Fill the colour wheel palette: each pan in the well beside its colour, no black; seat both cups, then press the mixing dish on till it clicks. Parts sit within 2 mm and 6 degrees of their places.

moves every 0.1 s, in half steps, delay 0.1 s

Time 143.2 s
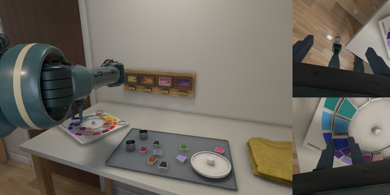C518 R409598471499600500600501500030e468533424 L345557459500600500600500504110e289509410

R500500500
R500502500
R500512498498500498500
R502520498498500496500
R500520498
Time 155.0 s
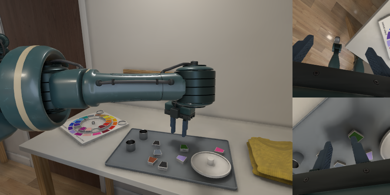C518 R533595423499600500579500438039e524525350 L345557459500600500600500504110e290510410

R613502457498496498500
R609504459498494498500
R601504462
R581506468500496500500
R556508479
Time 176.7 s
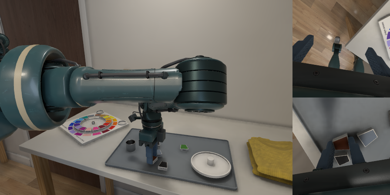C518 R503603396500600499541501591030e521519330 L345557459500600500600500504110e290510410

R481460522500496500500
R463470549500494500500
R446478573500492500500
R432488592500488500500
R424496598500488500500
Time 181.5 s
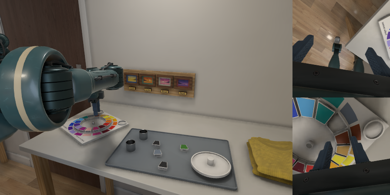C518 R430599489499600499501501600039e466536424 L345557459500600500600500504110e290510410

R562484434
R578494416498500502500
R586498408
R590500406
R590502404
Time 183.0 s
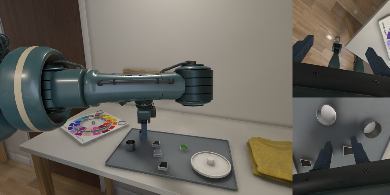C518 R498596419500600500500500600039e524525353 L345557459500600500600500504110e290510410

R555508447
R533510467
R516506484
hold
R500500500
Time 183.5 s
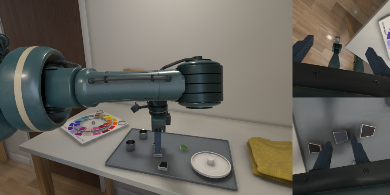C518 R509597408500600500499500600039e523521338 L345557459500600500600500504110e290510410

hold
R500504502
R500520500
R500536500
R500538500
R498532500
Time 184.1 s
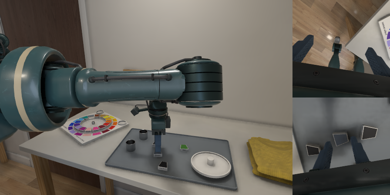C518 R508602408500600499500501600039e523521339 L345557459500600500600500504110e290510410

R498520500
R500512500
hold
hold
R500500500500500500489
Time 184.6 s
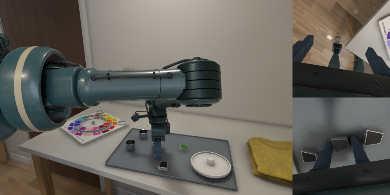C518 R508607408500600499500501600039e524522341 L345557459500600500600500504110e290510410

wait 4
R500500500500500500497
hold
hold
R500476500e500504488
R498456500
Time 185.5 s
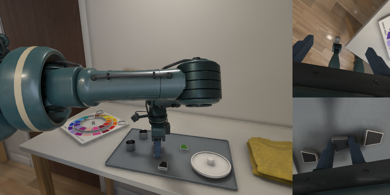C518 R508607408500600499500501600030e524522341 L345557459500600500600500504110e290510410

R490452508500508500500
R480458520500520500500
R457468541500540500500
R435478560500560500500
R418488576498574500500
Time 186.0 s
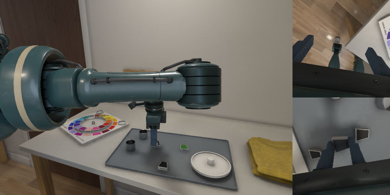C518 R503596413500600500516500599030e524523343 L345557459500600500600500504110e290510410

R410496584498584500500
R408500586500586500500
R406500586500588500500
R406500586500588500500e461516617
R406500588500588500500e451510613
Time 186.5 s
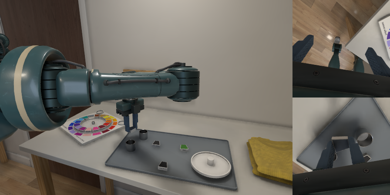C518 R479594435499600499580501560030e521530373 L345557459500600500600500504110e290510410

R408500588502588500500
R408500586502586500500
R406500586500588500500
R406500588500588500500
R408500588502586500500
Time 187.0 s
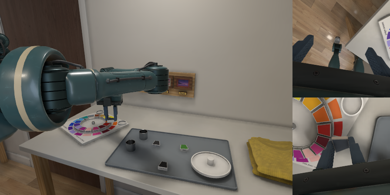C518 R453594459499600499598501482030e503533403 L345557459500600500600500504110e290510410

R408500588502586500500
R410502586502584500500
R416504582502580498500
R436510566502564498500
R455514545502544500500
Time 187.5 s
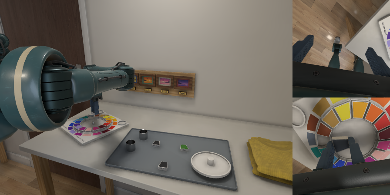C518 R428595482499600499557500418030e473535422 L345557459500600500600500504110e290510410

R479520525502522502500
R494522508502508500500
R500516502
hold
hold
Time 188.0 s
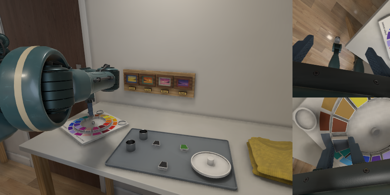C518 R422599488499600500538500407030e462538425 L345557459500600500600500504110e290510410

hold
hold
hold
R502498500
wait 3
R498514502498500502500
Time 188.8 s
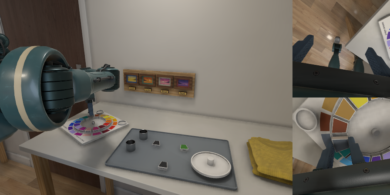C518 R422599488500600500538500408030e463537425 L345557459500600500600500504110e290510410

R496524502
R498524502498500500500
R500516500
R498510500
R500508500
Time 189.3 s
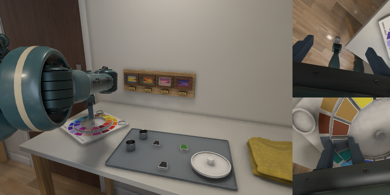C518 R422604489499600498538499408030e460540425 L345557459500600500600500504110e290510410

hold
hold
R500502500500500500509
hold
hold
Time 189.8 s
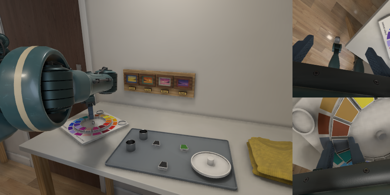C518 R422604489499600499538499407031e460540425 L345557459500600500600500504110e290510410

hold
R500496500
R500480500
R502462498500500500511
R508456490500492500500
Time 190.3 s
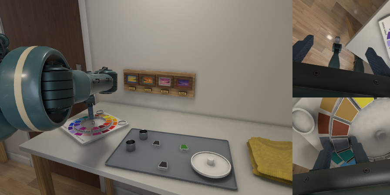C518 R421603489499600499538499408039e460539425 L345557459500600500600500504110e290510410

R515462478498480500500
R535472457498458500500
R554482435498436502500
R568492418498422502500e609488455
R574498408498414502500
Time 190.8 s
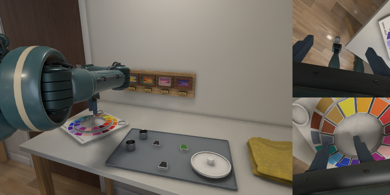C518 R429594480499600498564499423050e476535421 L345557459500600500600500504110e290510410

R576500406498410500500
R576502406498408500500
R576502406498408502500
R578502406498408502500
R578502406498408502500
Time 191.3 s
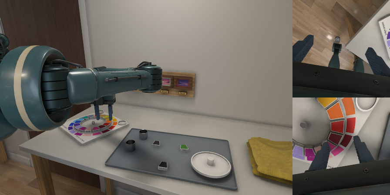C518 R450593455500600499600500496050e503533403 L345557459500600500600500504110e290510410

R576502406500408502500
R576502406500408502500
R576502408500410500500
R572502414500416502500
R564502424500424502500
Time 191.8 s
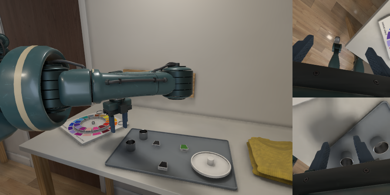C518 R471594430500600499568500573050e520529374 L345557459500600500600500504110e290510410

R545504445500444500500
R527504465500466500500
R512504484498484500500
R504502496498494500500
hold
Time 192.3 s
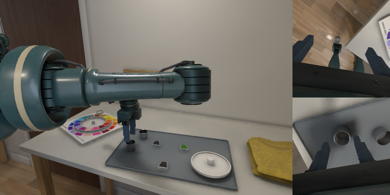C518 R482594417499600500530501596050e524526356 L345557459500600500600500504110e290510410

hold
R502520502
R502540504
R500544502
R500536500
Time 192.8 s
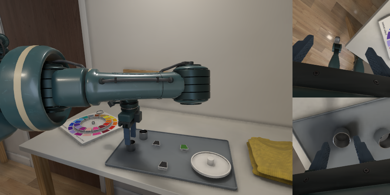C518 R482599417499600499529501596050e524526358 L345557459500600500600500504110e290510410

R502522500502500500500
R500512500
hold
hold
R500500500500500500484
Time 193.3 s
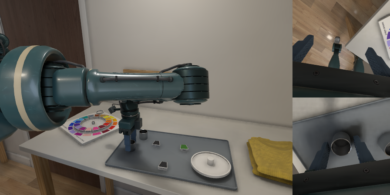C518 R482605418499600500529501596050e524527359 L345557459500600500600500504110e290510410

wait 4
R500500500500500500497
R500500500500500500497
hold
hold
R500476500500500500492
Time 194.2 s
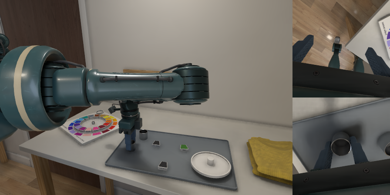C518 R482605418499600500529500596037e524527359 L345557459500600500600500504110e290510410

R500452502
R496444510500492500500
R492452520500482500500
R487466542500462498500
R484478564500442498500
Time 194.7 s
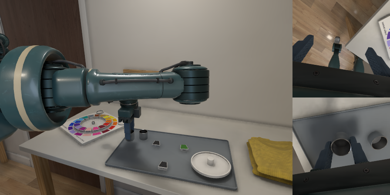C518 R481593421499600500519500598036e524526358 L345557459500600500600500504110e290510410

R478488581500428500500e482508582
R474496587500420500500e476504587
R472498591502416500500
R474500591502416500500
R474500591502416500500
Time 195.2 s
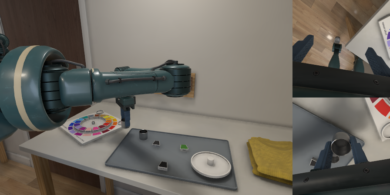C518 R474591443500600499450501587036e518529380 L345557459500600500600500504110e290510410

R472502591502416500500
R472504589502418500500
R476508581502424500500
R482514564502440500500
R487520544500458500500
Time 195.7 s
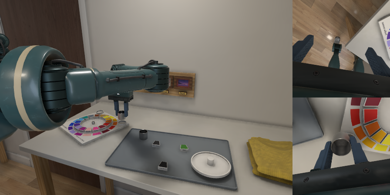C518 R467592466499600499405500530036e506531400 L345557459500600500600500504110e290510410

R495528524500478498500
R500530508502492500500
R502518500502498500500
hold
R498500500
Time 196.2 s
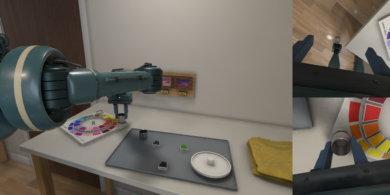C518 R466598471500600500401500516036e501534405 L345557459500600500600500504110e290510410

hold
R500500500
hold
R502502500
R504506504500500502500
R504510506
R500510504
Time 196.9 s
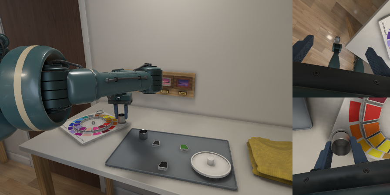C518 R466598471499600500401499516036e501534405 L345557459500600500600500504110e290510410

R500508500
R500508498
R500510500
R500514500
R500510500
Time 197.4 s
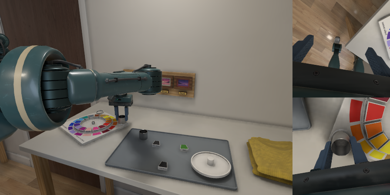C518 R466601472499600500401499516036e500535405 L345557459500600500600500504110e290510410

hold
R500504500
hold
hold
R500504500500500500512
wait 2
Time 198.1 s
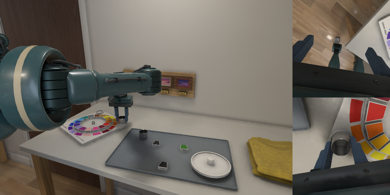C518 R466602472499600500401499516040e500536405 L345557459500600500600500504110e290510410

hold
R500490500
R500472500
R500460498e506478498
R502462496502500500500
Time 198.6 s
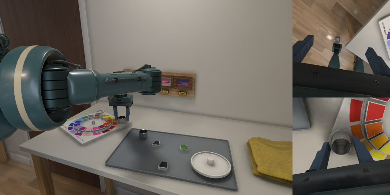C518 R466600472499600500401499516048e501535405 L345557459500600500600500504110e290510410

R514470486504498500500
R527478469508496500500
R543484449514494500500
R556492431518492500500
R566500422520492500500
